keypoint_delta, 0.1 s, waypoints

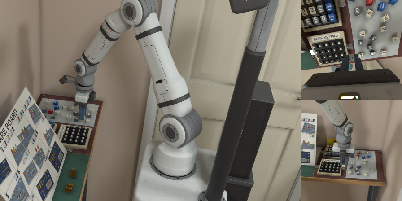R -158 918 1382, 0 100 0, 9 0 100, 17. Base. Camera 977, 7 51 86, 99 -13 0

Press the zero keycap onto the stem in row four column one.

R506500424502500515499500482 B501500500
